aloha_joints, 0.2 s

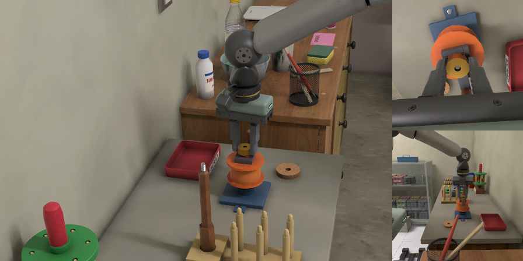R joints 17 21 27 99 -11 63 112, 535 35 887, 0 0 -100, 99 -16 0, 30. Torso joints 345. Camera 293 1104 1518, 27 -84 -47, -96 -28 -5
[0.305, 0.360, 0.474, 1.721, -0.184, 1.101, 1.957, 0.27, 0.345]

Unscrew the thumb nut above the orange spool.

[0.390, 0.378, 0.584, 1.721, -0.230, 1.108, 1.521, 0.00, 0.345]
